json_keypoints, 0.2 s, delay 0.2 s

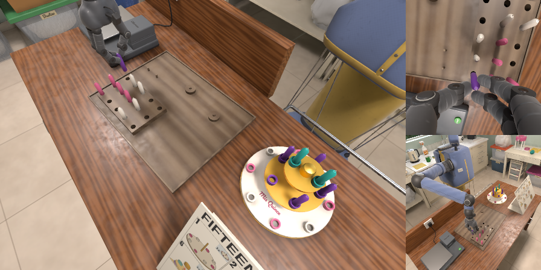R 843 -465 145, 0 1 -100, 95 32 0, 2, tips 0 -13 176, 15 16 179, -15 7 176. Camera 898 178 594, -26 -43 -86, -85 52 0
{"arm": {"points": [842.8, -465.7, 265.3, 832.7, -468.4, 145.3, 853.5, -461.4, 145.4], "thumb": [0.0, -13.1, 176.2], "index": [15.2, 15.8, 178.5], "middle": [-15.2, 6.9, 176.4]}}

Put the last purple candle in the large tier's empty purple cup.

{"arm": {"points": [820.0, -387.9, 318.1, 811.1, -390.7, 198.1, 829.9, -383.7, 198.2], "thumb": [0.0, -7.5, 174.0], "index": [15.2, 9.3, 176.6], "middle": [-15.2, 6.4, 176.3]}}
